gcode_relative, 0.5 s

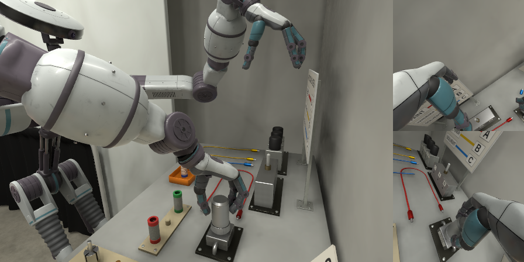R 744 -24 974, 0 0 -100, 74 68 0, 47, tips 21 24 153, 30 92 154, 6 92 154. L 819 204 1333, 0 0 -100, -100 0 0, 119, tips 22 14 152, 30 -130 154, 6 -130 154. Base. Camera 940 -489 1334, -46 84 -29, 88 47 -4

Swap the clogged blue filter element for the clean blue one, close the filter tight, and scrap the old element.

T1 G91 G1 X0.3 Y0.4 Z-0.6 A0.2 B-0.1 C-3.3 S26.1
T1 M100 (thumb) 0.8 9.4 -0.9
T1 M100 (index) -0.4 -6.2 -0.3
T1 M100 (middle) -0.1 -3.0 -0.3
